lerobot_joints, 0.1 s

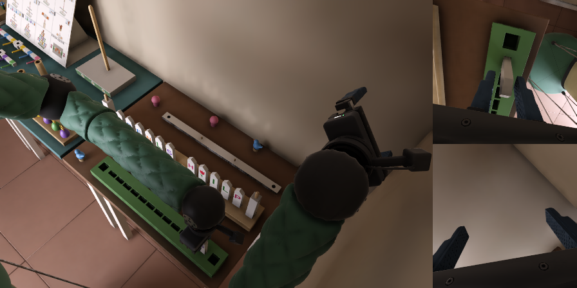R joints 14 10 11 137 14 -80 41, 705 -357 498, 95 -1 -32, -21 -77 -61, 110. L joints 46 12 -87 108 47 -96 2, 476 -182 95, 0 0 -100, -100 1 0, 28. Torso joints 901. Camera 257 -351 919, 47 33 -82, 63 -78 5
{"right_j1.pos": 13.8, "right_j2.pos": 10.4, "right_j3.pos": 10.8, "right_j4.pos": 137.3, "right_j5.pos": 14.2, "right_j6.pos": -80.1, "right_j7.pos": 40.6, "right_grip.pos": 100, "left_j1.pos": 46.5, "left_j2.pos": 12.1, "left_j3.pos": -87.3, "left_j4.pos": 107.7, "left_j5.pos": 46.6, "left_j6.pos": -95.7, "left_j7.pos": 1.9, "left_grip.pos": 26, "t1.pos": 901.1}

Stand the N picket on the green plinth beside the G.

{"right_j1.pos": 14.0, "right_j2.pos": 10.5, "right_j3.pos": 10.7, "right_j4.pos": 137.4, "right_j5.pos": 14.2, "right_j6.pos": -80.3, "right_j7.pos": 40.6, "right_grip.pos": 100, "left_j1.pos": 48.2, "left_j2.pos": 12.2, "left_j3.pos": -86.1, "left_j4.pos": 110.4, "left_j5.pos": 48.9, "left_j6.pos": -98.2, "left_j7.pos": 3.3, "left_grip.pos": 26, "t1.pos": 900.0}
